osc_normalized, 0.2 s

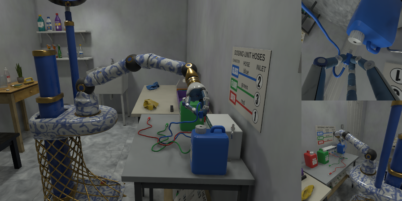R 686 -412 251, 14 -82 -55, 99 12 8, 6, tips 0 -23 145, 5 1 147, -4 3 147. Base. Camera 531 -1224 529, -6 96 -27, 100 6 -2

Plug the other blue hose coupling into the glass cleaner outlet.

[0.011, -0.008, -0.072, 0.021, 0.023, -0.001, 0.56, 0.000, 0.000, 0.000, 0.000, 0.000, 0.000, 0.000, 0.000, 0.000, 0.000, 0.000, 0.000]
